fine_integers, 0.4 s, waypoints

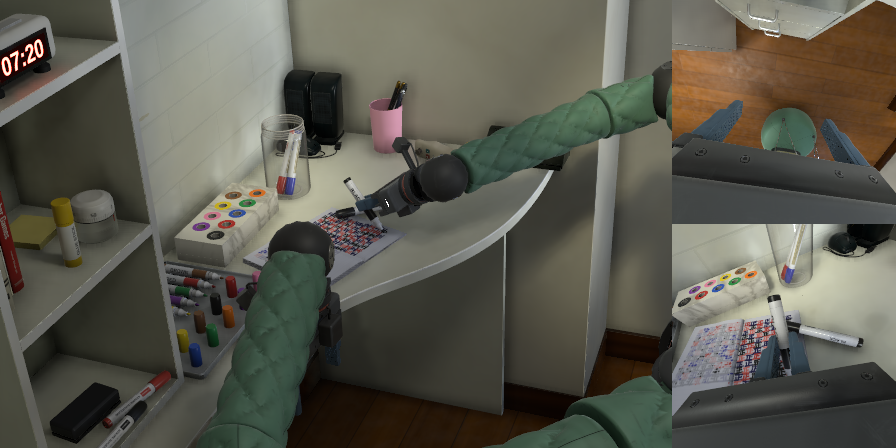R 815 -413 812, 86 -17 -48, -20 -98 0, 15. L 613 186 866, 0 0 -100, 0 -100 0, 110. Base. Camera 8 1191 1768, 42 -77 -49, -89 -45 -7
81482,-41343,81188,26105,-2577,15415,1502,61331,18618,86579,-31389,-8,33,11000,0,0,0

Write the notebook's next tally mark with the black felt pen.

81057,-41280,80946,26101,-2573,15417,0,61344,18630,86560,-31390,-8,26,11000,0,4,-2
